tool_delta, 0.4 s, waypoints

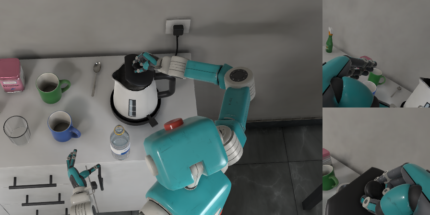R -22 1484 830, -72 67 -20, -30 -4 95, 5, tips 10 20 82, 10 41 82, 4 29 43, -6 27 38, -14 27 35. L -153 1437 506, 44 28 85, 87 12 -48, 63, tips 10 8 81, 14 -69 82, 3 -70 83, -8 -70 80, -19 -69 68. Camera 1745, 4 91 42, 100 -4 0

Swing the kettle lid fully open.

R502496476497514498495t502513496i502489497m500500499r500501500l500500500 L500500500500500500500
